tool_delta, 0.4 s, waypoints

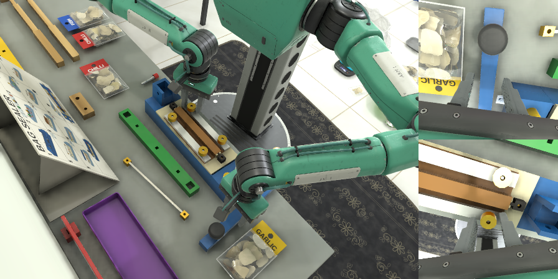R 50 761 679, 0 100 1, -91 0 42, 36. L 169 794 366, 0 100 1, -63 -1 78, 45. Base. Camera 854, 11 80 59, 99 -13 0

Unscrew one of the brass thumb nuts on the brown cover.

R500500500500501610500 L500500500 B500500500
